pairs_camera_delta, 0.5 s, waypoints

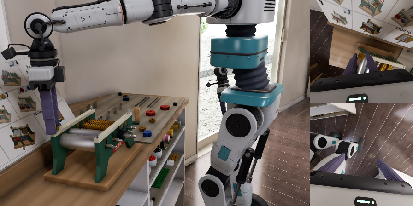R 423 71 1628, 19 98 0, 52 -10 85, 128. L -270 63 757, 2 95 30, -13 -30 95, 34. Base. Camera 1175, -2 -95 -30

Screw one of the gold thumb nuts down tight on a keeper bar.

L: position x=+1 y=+0 z=+0 rotation rx=-1.3 ry=-57.1 rz=-17.8 | base forward=+0 left=+0 turn_left=+0.0
